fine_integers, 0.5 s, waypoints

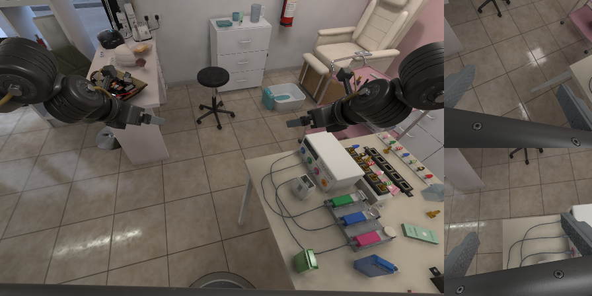R 562 -245 352, 62 25 -74, 38 -93 0, 110. L 561 245 354, 62 -26 -74, -38 -93 1, 110. Base. Camera 127 2 742, 63 1 -78, 2 -100 0
56151,-24509,35250,-27597,-5430,-10551,11000,56138,24495,35364,27556,-5355,10554,11000,0,0,0

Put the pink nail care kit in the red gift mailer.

56047,-24734,35275,-27587,-5424,-10555,11000,56121,24305,35371,27563,-5360,10557,11000,830,-69,-1729
